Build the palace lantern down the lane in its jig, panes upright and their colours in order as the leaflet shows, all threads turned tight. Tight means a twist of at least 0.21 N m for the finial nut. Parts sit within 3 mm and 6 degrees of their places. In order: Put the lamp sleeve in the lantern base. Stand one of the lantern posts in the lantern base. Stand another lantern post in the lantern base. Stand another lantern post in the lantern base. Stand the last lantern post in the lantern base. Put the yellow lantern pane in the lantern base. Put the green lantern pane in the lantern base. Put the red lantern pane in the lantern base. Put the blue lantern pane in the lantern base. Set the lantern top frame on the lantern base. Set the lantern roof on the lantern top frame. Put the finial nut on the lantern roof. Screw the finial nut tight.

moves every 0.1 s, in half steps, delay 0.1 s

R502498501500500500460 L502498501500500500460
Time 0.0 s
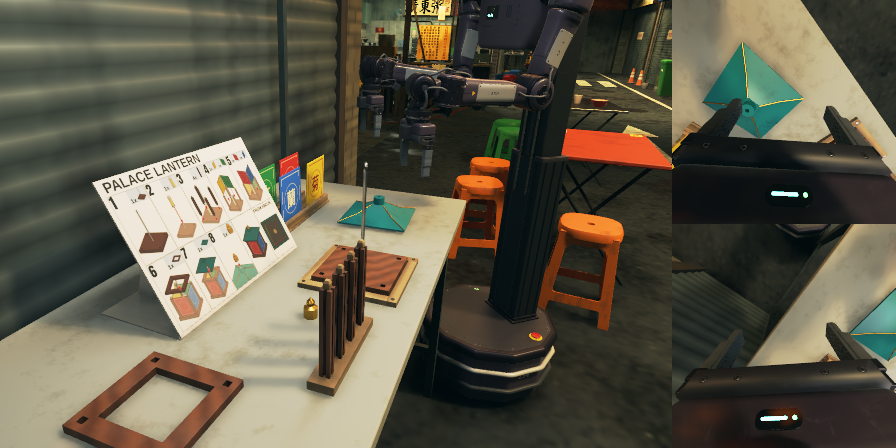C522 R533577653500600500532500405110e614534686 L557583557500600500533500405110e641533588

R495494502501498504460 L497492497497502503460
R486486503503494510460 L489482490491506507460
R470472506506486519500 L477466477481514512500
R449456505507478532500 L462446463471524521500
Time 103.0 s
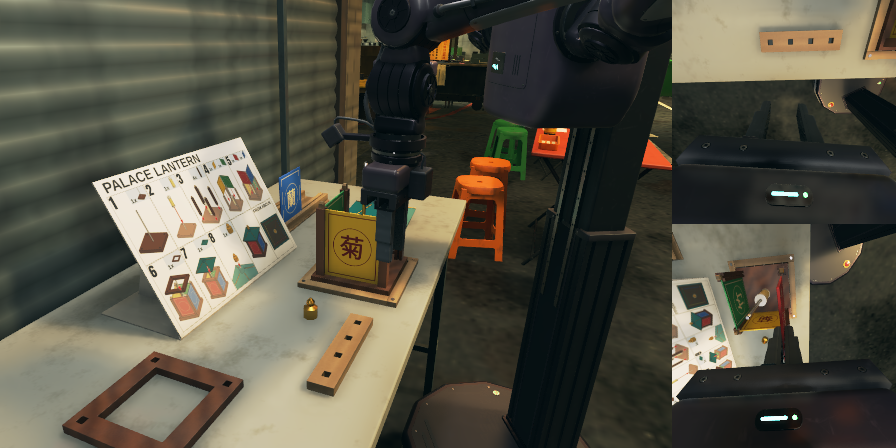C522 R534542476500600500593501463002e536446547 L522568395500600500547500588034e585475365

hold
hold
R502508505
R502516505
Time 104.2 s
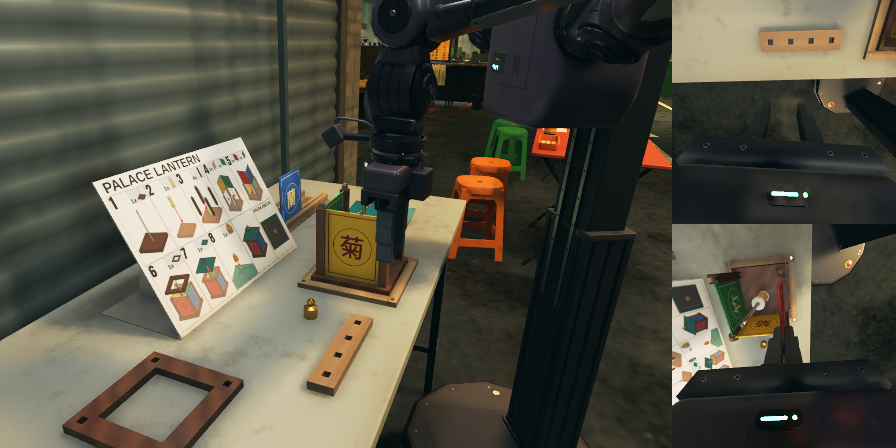C522 R534550476500600500593501463002e533450545 L522568395500600500547500588034e585475365

hold
R504498501500498500500
hold
hold
hold
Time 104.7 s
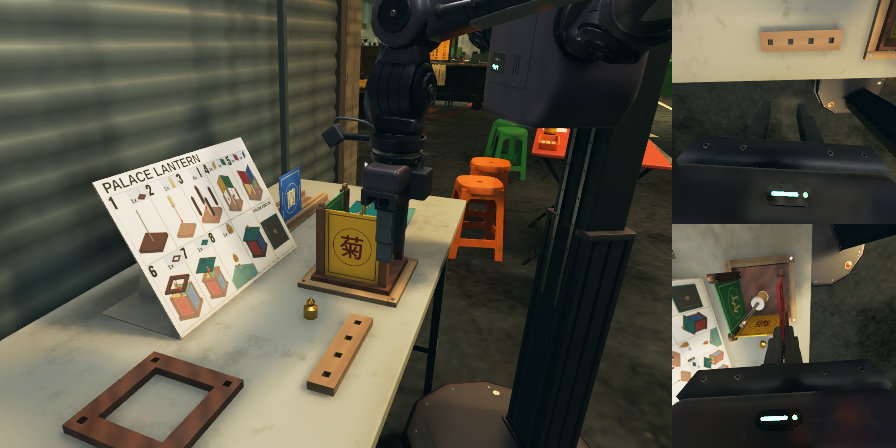C522 R535550476500600501593500464002e533450545 L522568395500600500547500588034e585475365

R503504503
R503510503e500500494
R501512503
R502512505
R502512505
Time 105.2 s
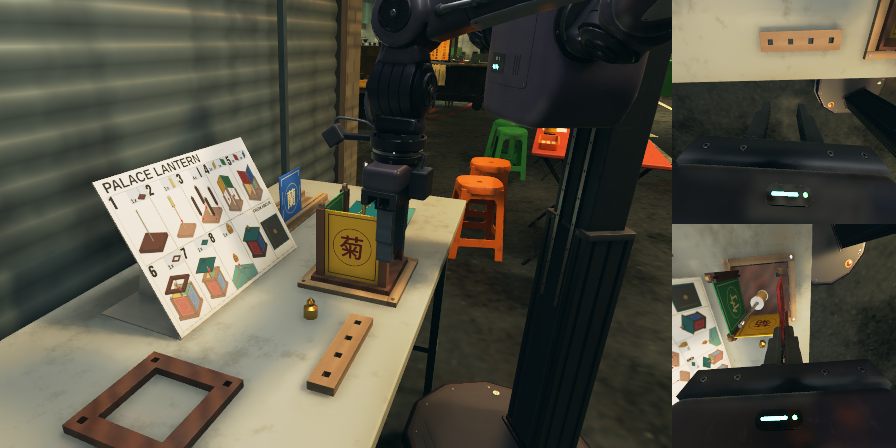C522 R535551476499600499593500464002e533450545 L522568395500600500547500588034e585475365

hold
hold
R502500505
R504492506
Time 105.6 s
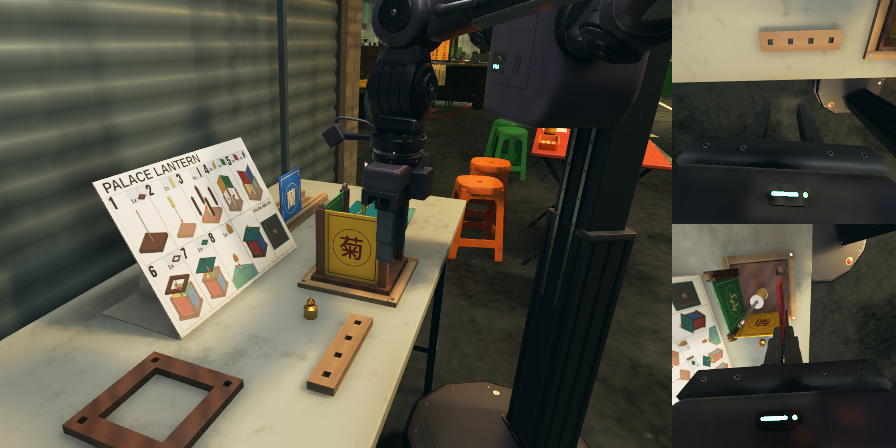C522 R534551476499600498593500464002e533450546 L522568395500600500547500588034e585475365

R503492503
hold
R503496503
hold
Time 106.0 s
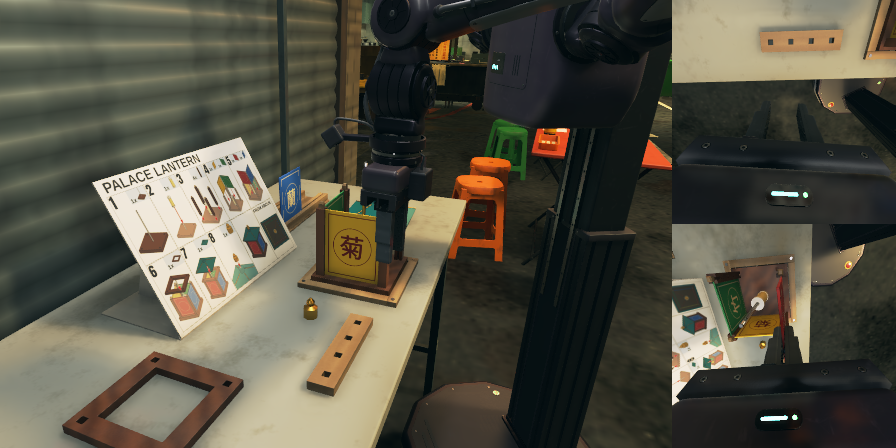C522 R535550476500600501593500464002e533449545 L522568395500600500547500588034e585475365

hold
R501498504
R502498507
hold
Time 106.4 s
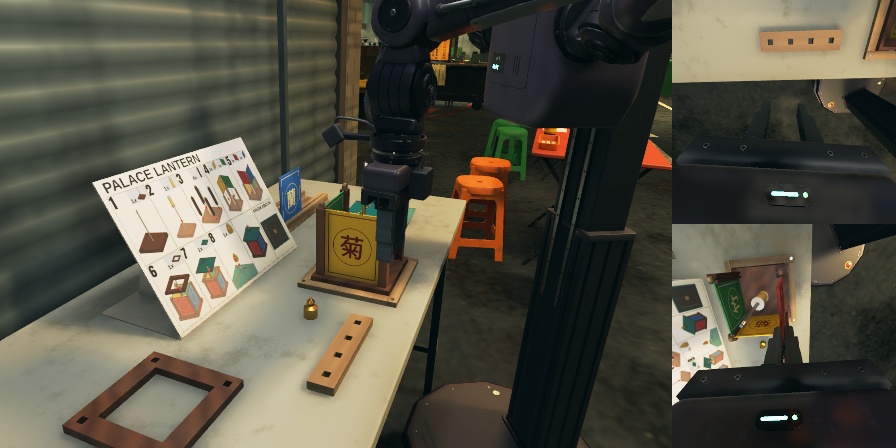C522 R535550477500600501593500464002e533449545 L522568395500600500547500588034e585475365

hold
hold
R501504503
R501508503
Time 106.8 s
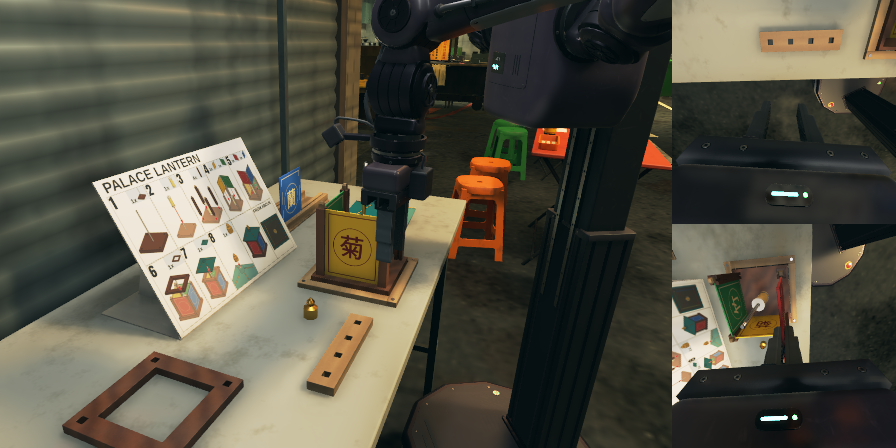C522 R535550477500600501593501464002e533449545 L522568395500600500547500588034e585475365

R503510503
R503508503
R503504503
hold
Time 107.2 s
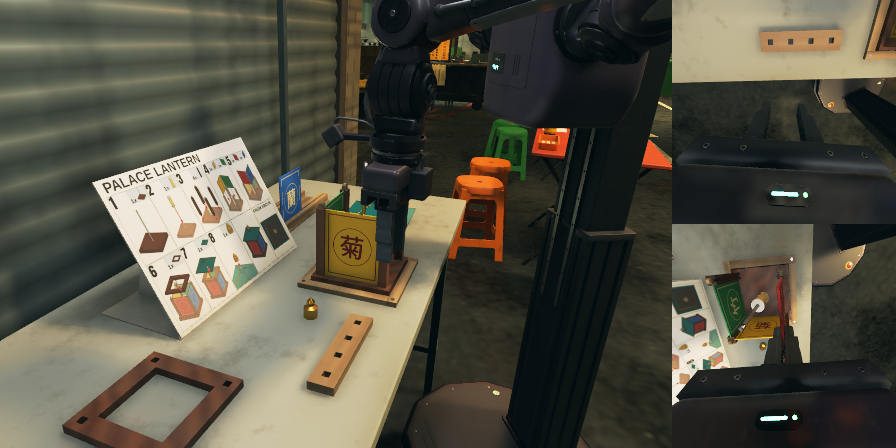C522 R535552477500600501593500464002e533450545 L522568395500600500547500588034e585475365

hold
R502518501
R501536503
R501552503
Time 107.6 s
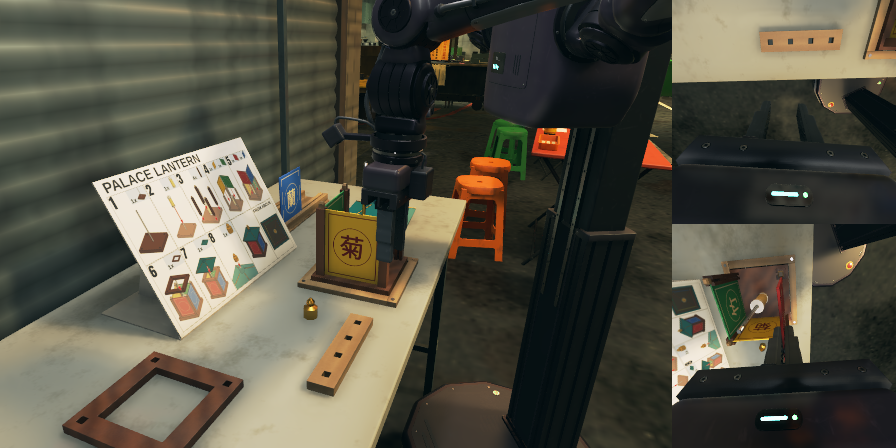C522 R535556477500600501593501464002e531453544 L522568395500600500547500588034e585475365

R502562501e483532477
R503566503e484536475
R503566503e485538477
R503566503e485540477
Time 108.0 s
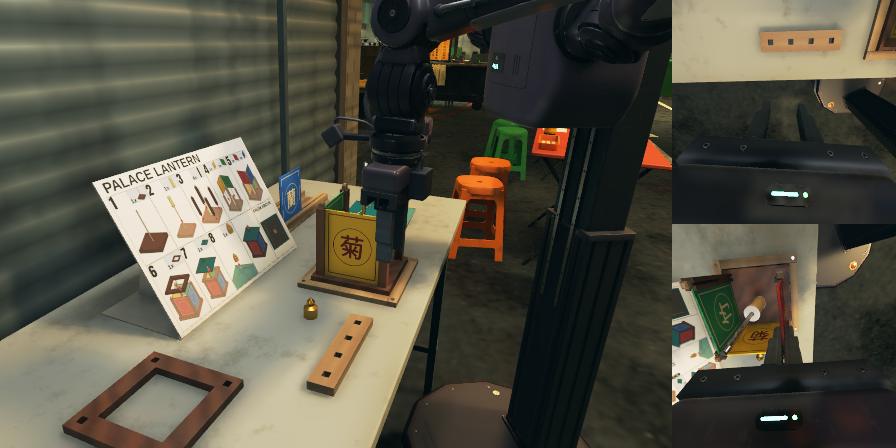C522 R535571477500600501593500464002e527461539 L522568395500600500547500588034e585475365

R503564503e487540478
R501558503e488538481
R501552503e490538481
R504538501e494524487
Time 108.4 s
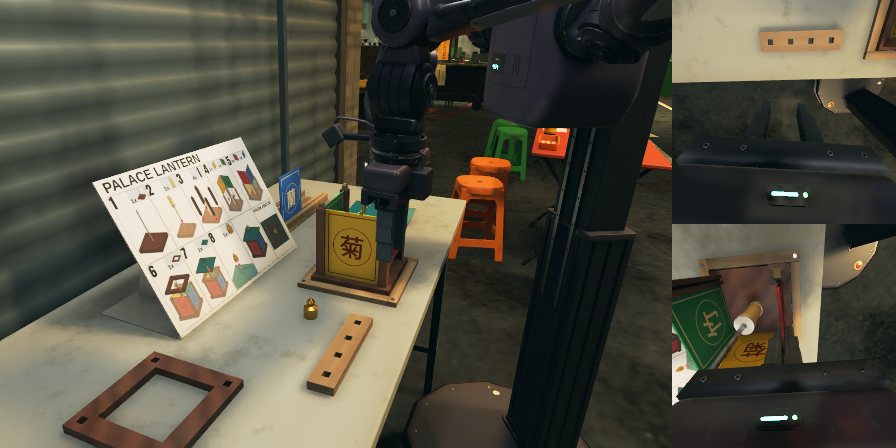C522 R535585477500600501593500464002e525469535 L522568395500600500547500588034e585475365

R503524503
R503510503
hold
hold
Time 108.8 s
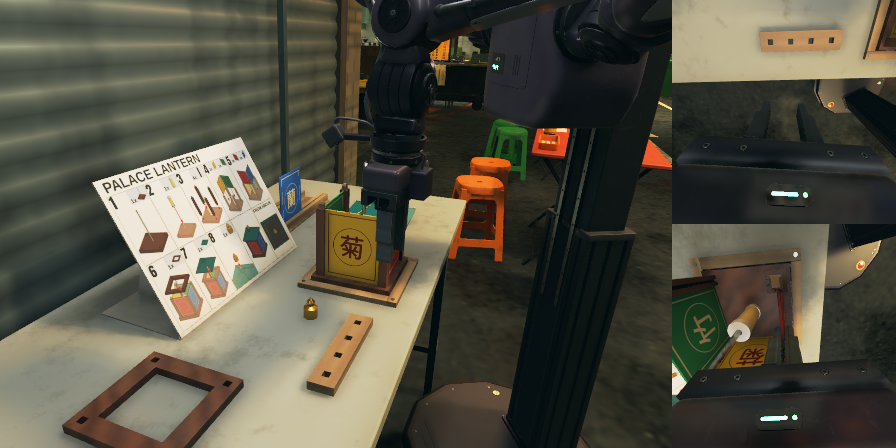C522 R535588477499600501593501464002e524471533 L522568395500600500547500588034e585475365

hold
R501502503500500500524
hold
hold
hold
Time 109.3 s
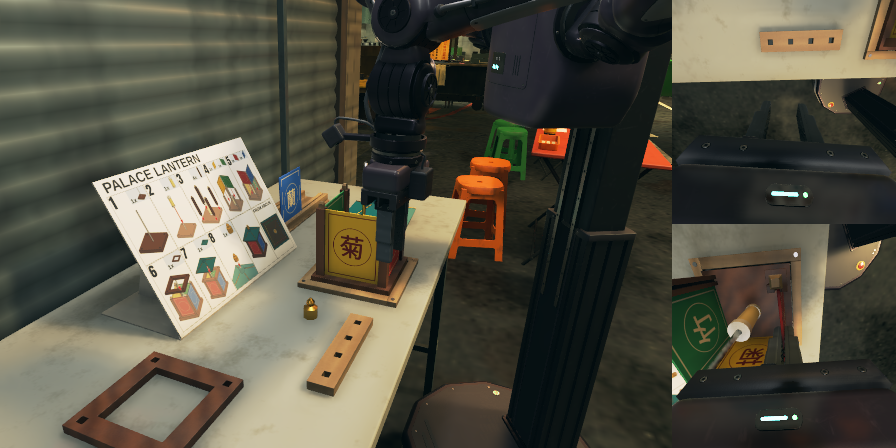C522 R535588477500600501593501464008e524471533 L522568395500600500547500588034e585475365

hold
hold
hold
hold
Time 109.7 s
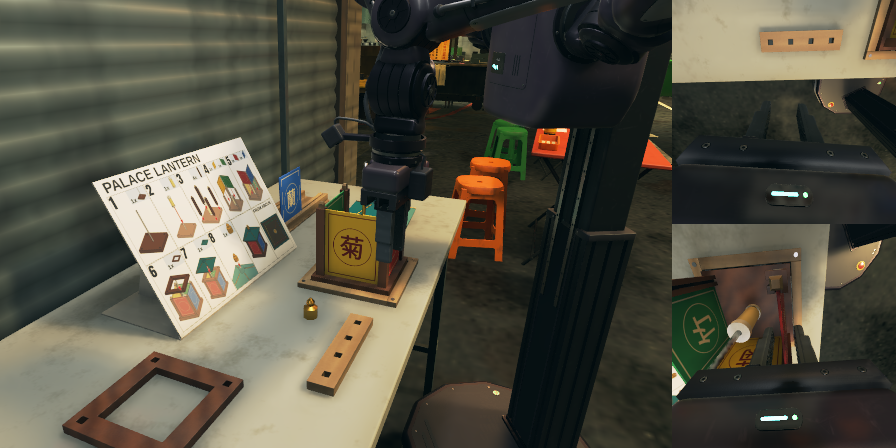C522 R535588477500600501593501464026e524471533 L522568395500600500547500588034e585475365

R501482503
R501462503
R502440507
R497424514500500500503
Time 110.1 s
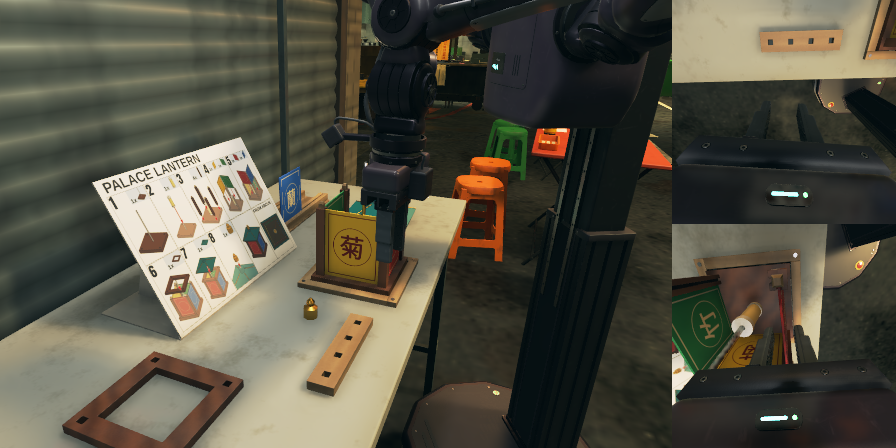C522 R534581477499600501593501464026e525466536 L522568395500600500547500588034e585475365

R485432537e513452553
R470450566e515460571
R457470591e515474588
R450484603501500498503e517484595
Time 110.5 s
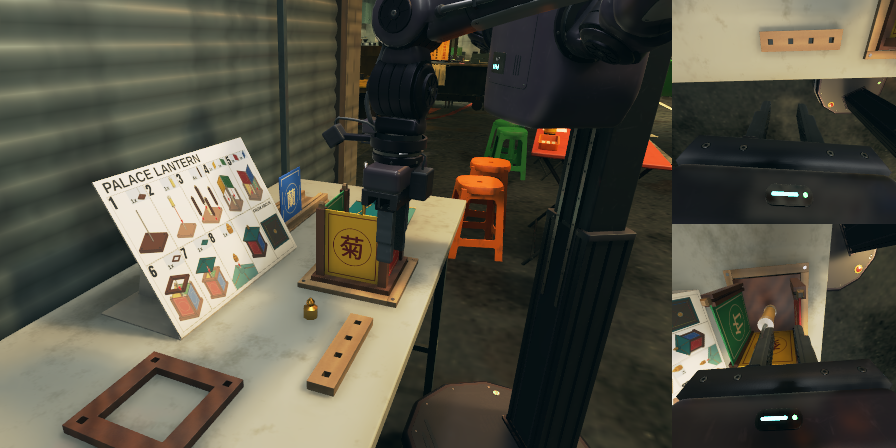C522 R528569490499600501593501464029e529458553 L522568395500600500547500588034e585475365

R446492608e519492594
R444496607500502500500e520514599
R442500602e517540602
R436500600e517554593
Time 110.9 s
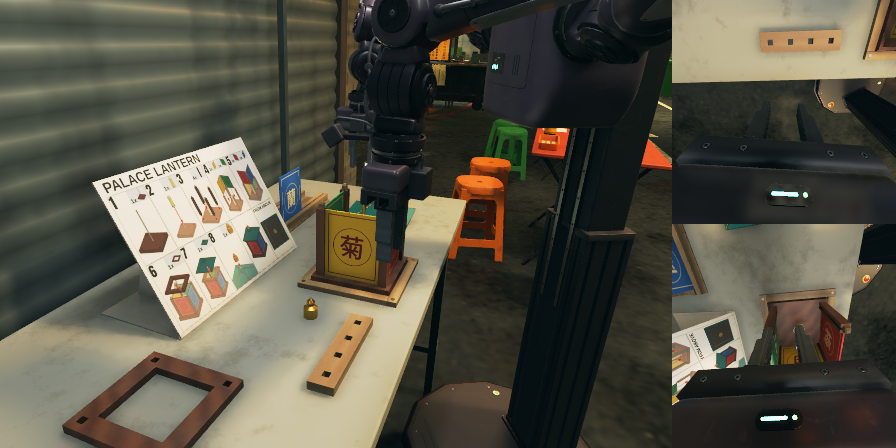C522 R515568513500600500593500463029e533461576 L522568395500600500547500588034e585475365

R429500598e521540571
R424498594e520530552
R419498588e512528536
R414500584e505516517
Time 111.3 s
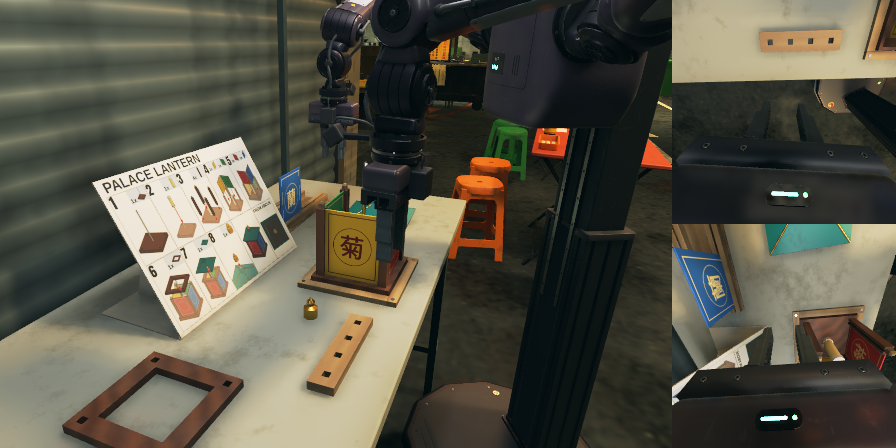C522 R497568534500600500593500463029e538469589 L522568395500600500547500588034e585475365

R411504581
R413508577e488522493
R425522567e481532489
R441536553
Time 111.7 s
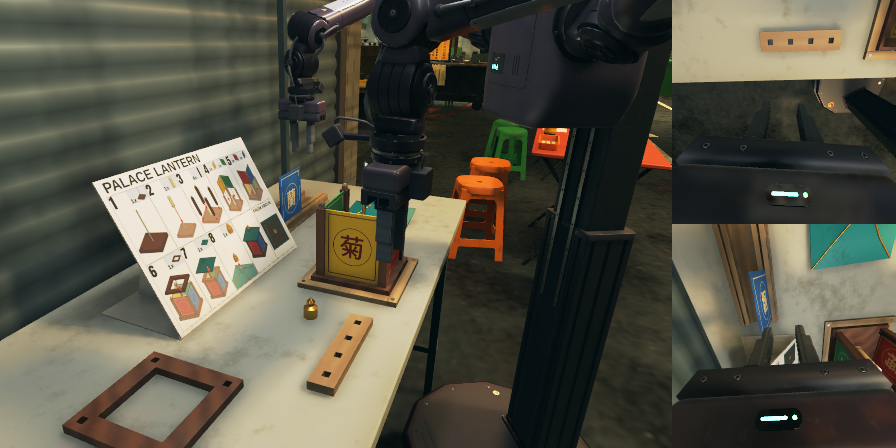C522 R478571551501600500593499463029e536473589 L522568395500600500547500588034e585475365

R466540530
R488534510e489530494
R499518502e496524501
R503504499499500502500
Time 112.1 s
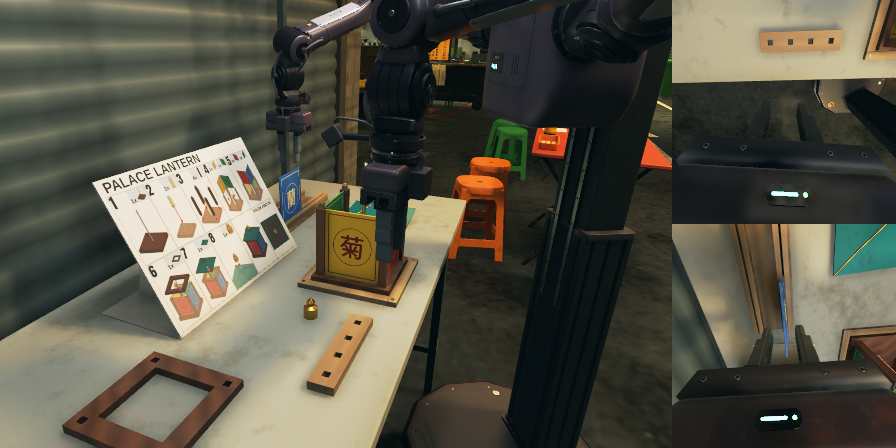C522 R473578555500600500593500463029e534479588 L522568395500600500547500588034e585475365

R503498499
hold
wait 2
R503498499
R503498497
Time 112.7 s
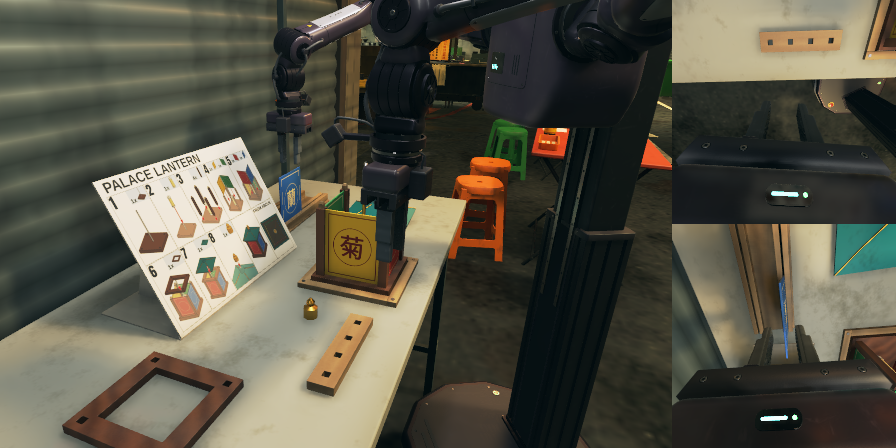C522 R473578555500600500593500463029e534479588 L522568395500600500547500588034e585475365

hold
hold
hold
R502512501
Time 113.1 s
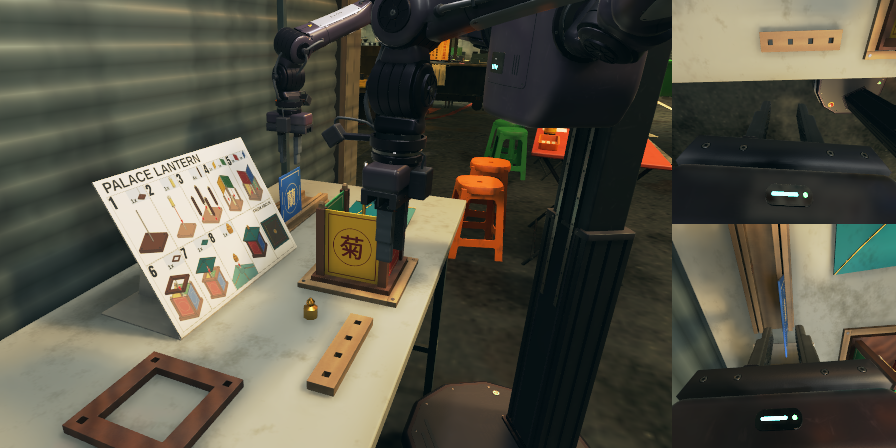C522 R473578555500600500593500463029e534479588 L522568395500600500547500588034e585475365

R501526503500502500500
R503542503
R504552501
R502546501
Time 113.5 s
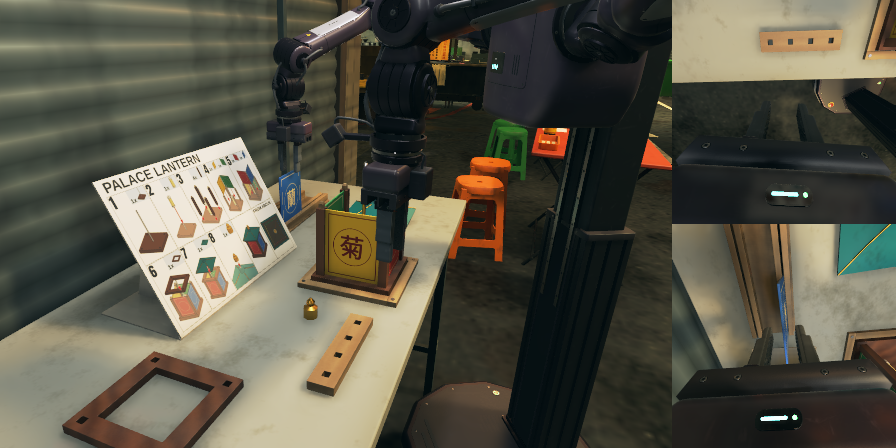C522 R473587555500600500593500463029e533484587 L522568395500600500547500588034e585475365

R502532501500500500500e492530493
R502514501e496524499
hold
R504498501
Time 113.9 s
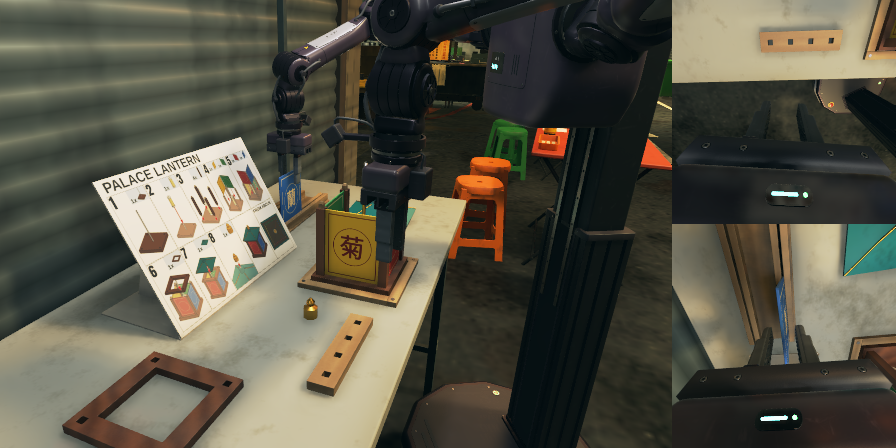C522 R473591555500600500593500463029e532488587 L522568395500600500547500588034e585475365

R504498501500500500471
hold
hold
hold
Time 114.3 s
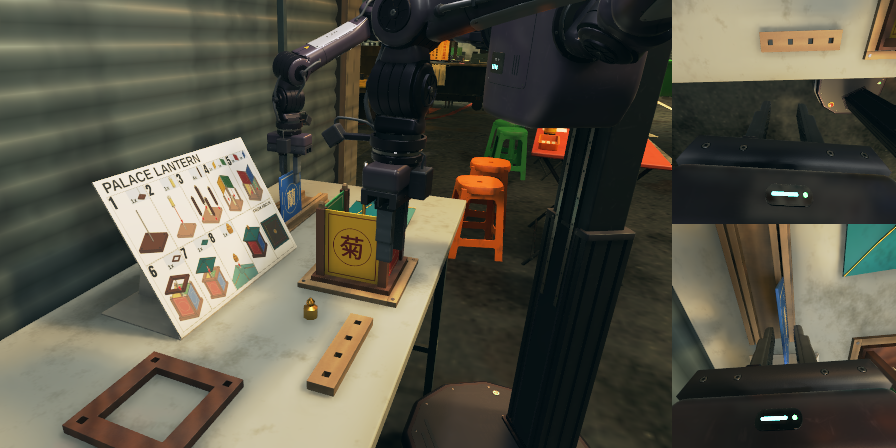C522 R473591555500600500593500463011e532488587 L522568395500600500547500588034e585475365

hold
hold
hold
hold
R499484502
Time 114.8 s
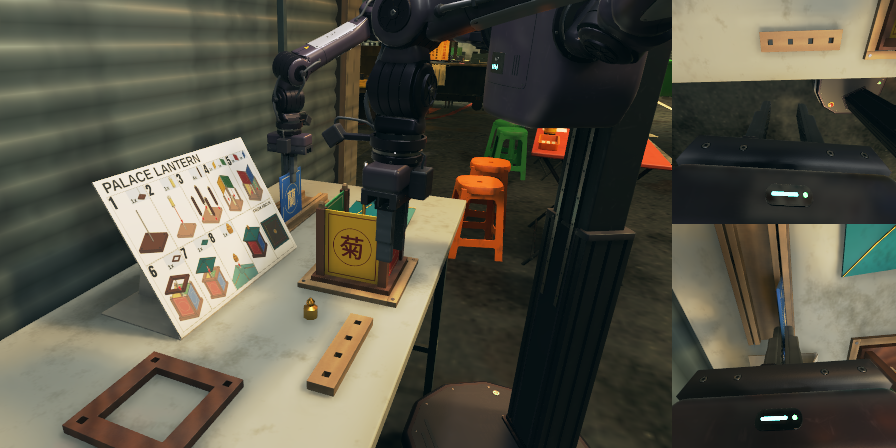C522 R474591555501600500593499463002e532488586 L522568395500600500547500588034e585475365

R502464501
R505436498499496502500
R517418493499488502500
R543418481500472500500
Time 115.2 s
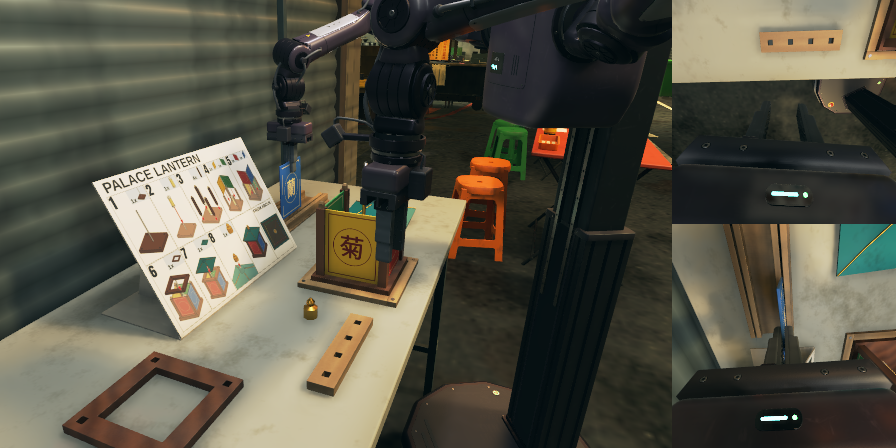C522 R475579554500600500594500467002e535482590 L521568395500600500547500588034e585475365

R568426471500458500500e526456522
R581436457500448500500
R585444446501442498500
R581446436501440498500e506466494
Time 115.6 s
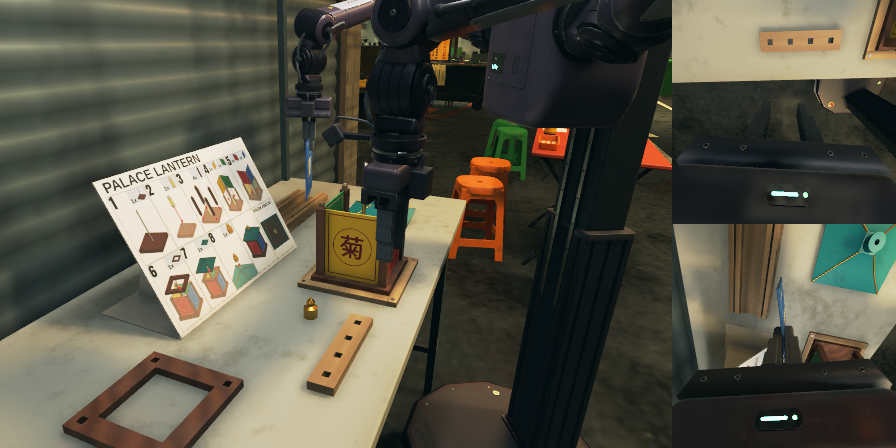C522 R491564545499600500600500505002e541474595 L522568395500600500547500588034e585475365

R574446425501440498500e499452478
R570446419501442498500e493450468
R565446415500440500500e493440455
R561446414500440500500e490440445
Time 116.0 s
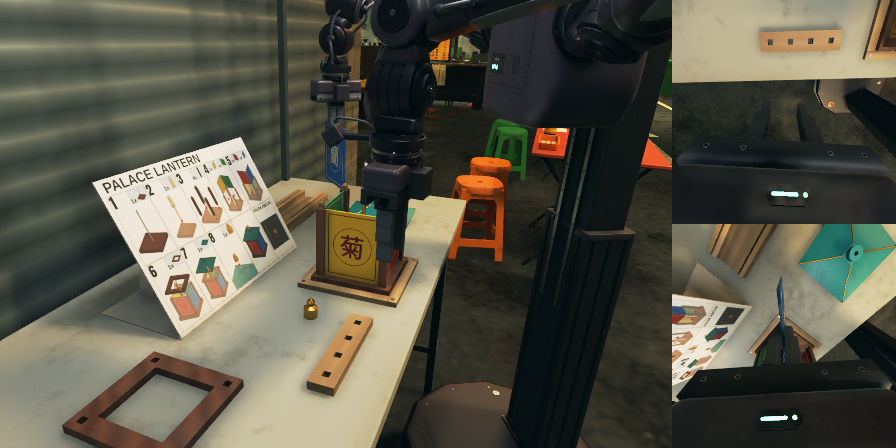C522 R506552528499600501587501549002e541462589 L522568395500600500547500588034e585475365

R560448411501440498500e485452441
R558452410499442497500e486460440
R555460412498442499500e486466438
R549476424498448499500e486476440
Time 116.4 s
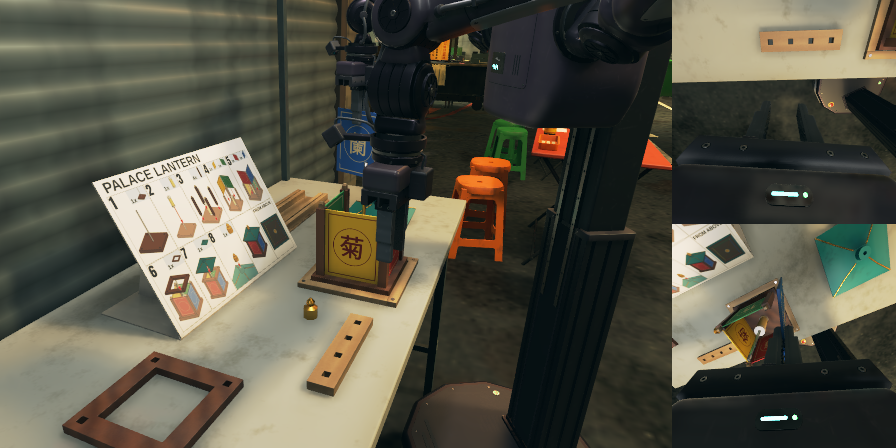C522 R518542508499600501557500582002e539452576 L522568395500600500547500588034e585475365

R541494440498460499500
R526512463498474499500
R512522485500486500500
R505516498
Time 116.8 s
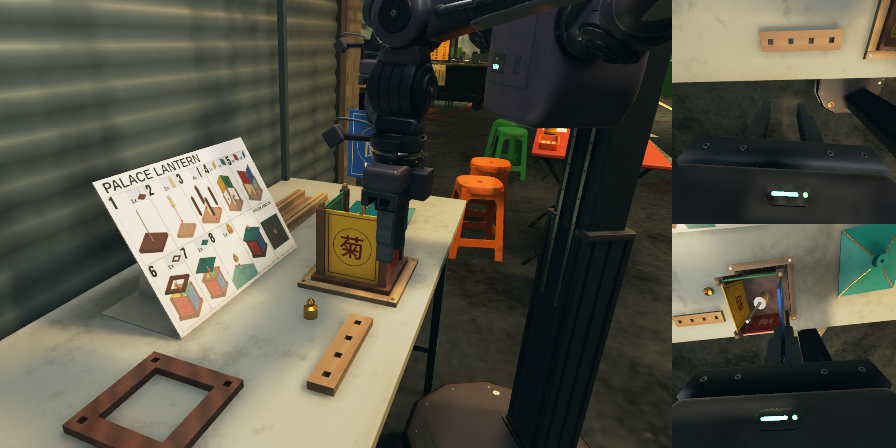C522 R524544498499600501537500593002e536451568 L522568395500600500547500588034e585475365

hold
hold
hold
hold
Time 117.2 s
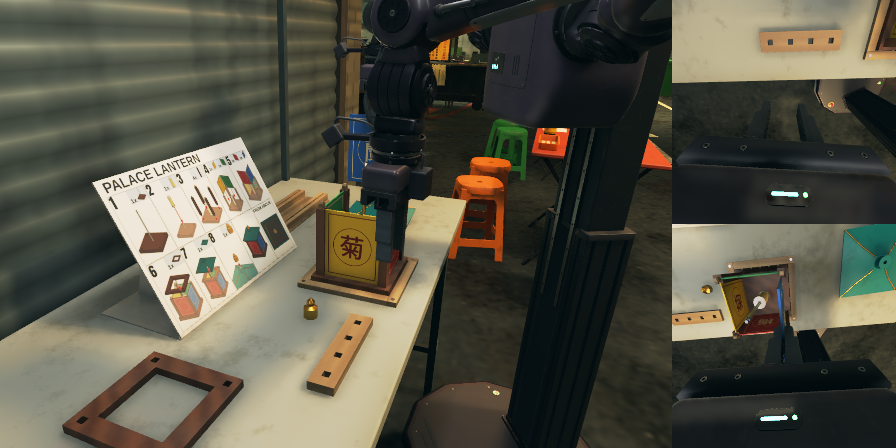C522 R524545498499600501537500593002e536451568 L522568395500600500547500588034e585475365

hold
hold
R502500505
hold
hold
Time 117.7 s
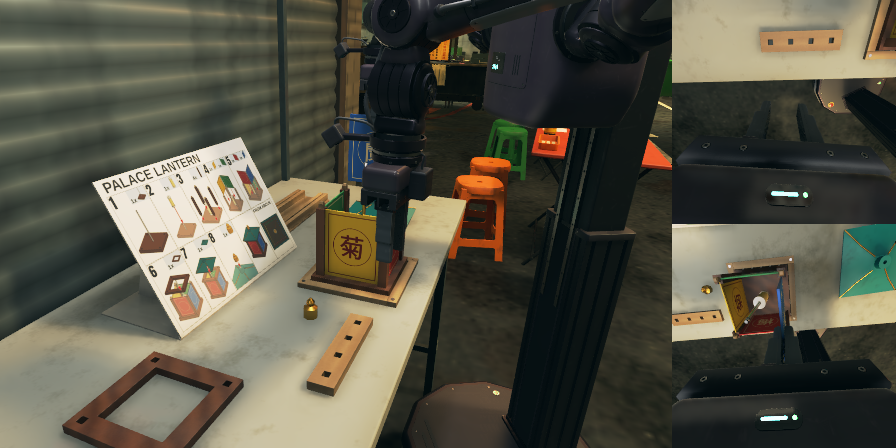C522 R524545498499600501537500593002e536451568 L522568395500600500547500588034e585475365

R501498503
hold
R501502503
R501512504498498499500
R501518504
R501520504
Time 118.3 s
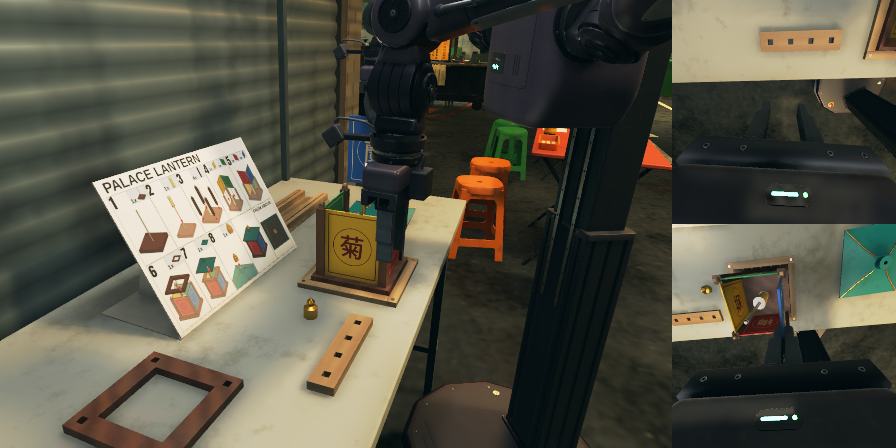C522 R524547498500600500536500593002e535453569 L522568395500600500547500588034e585475365

R503514503500500500500
R504506501
hold
hold
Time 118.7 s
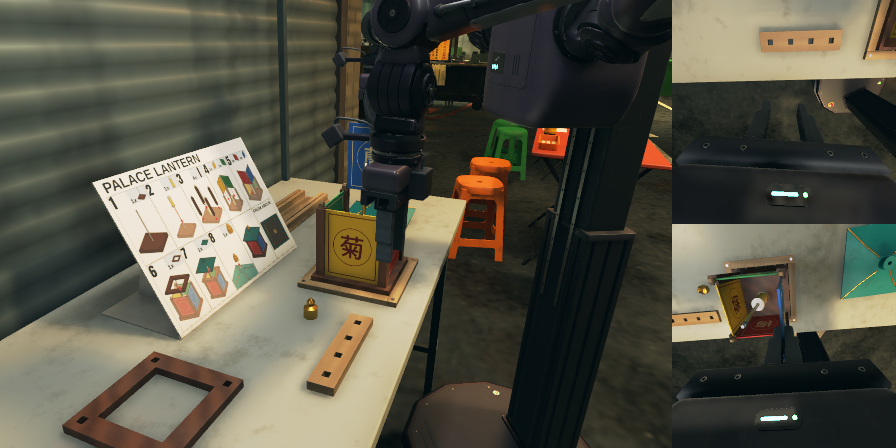C522 R524549499500600500536500593002e534454568 L522568395500600500547500588034e585475365

hold
R501502503
R501508503
R501510503
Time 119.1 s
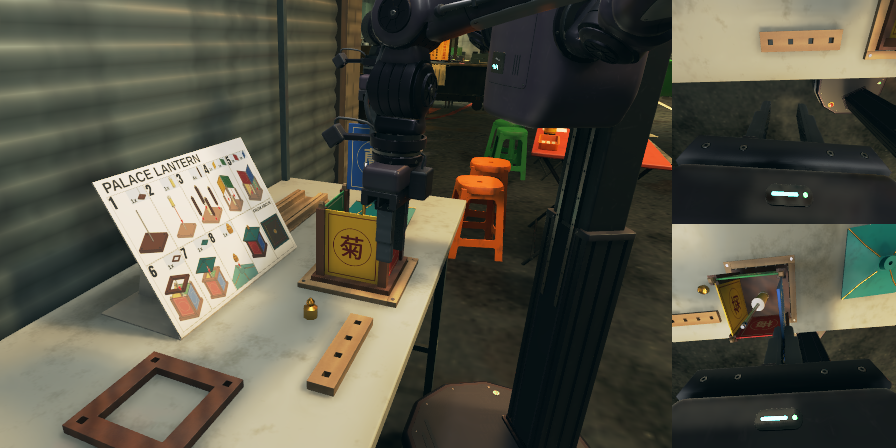C522 R524550499500600500536500593002e534454568 L522568395500600500547500588034e585475365

R503508503
R503504503
hold
hold
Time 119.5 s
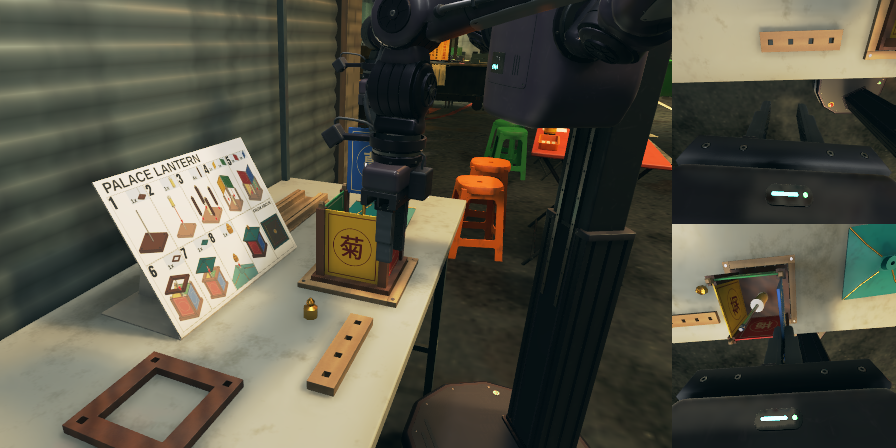C522 R524552499500600500536500593002e533455568 L522568395500600500547500588034e585475365

R501516503
R501536503
R504552501e483522483
R502562501e481526481
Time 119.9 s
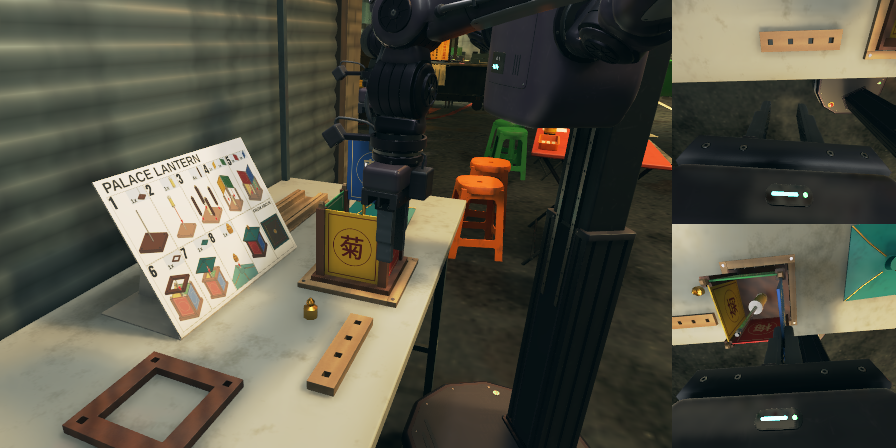C522 R524559499500600500536500593002e531458566 L522568395500600500547500588034e585475365

R501566503
R503566503
R503566503
R503566503
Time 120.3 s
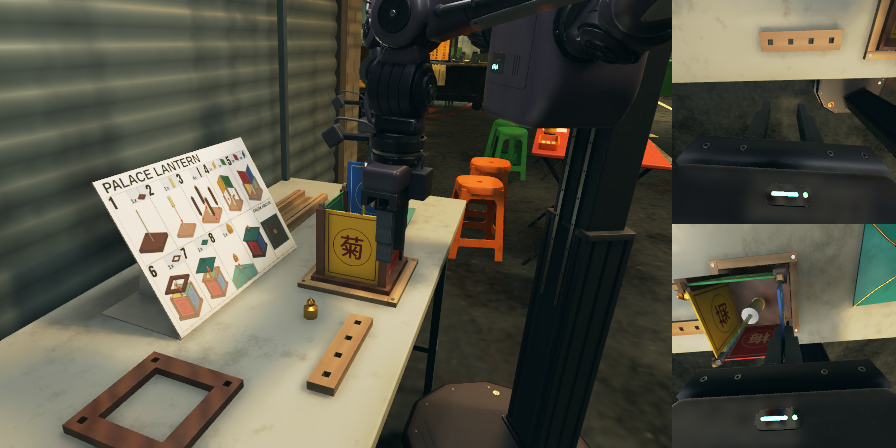C522 R524574499500600500536500593002e526467562 L522568395500600500547500588034e585475365

R504560501
R502552501e488528481
R501538503
R501524503
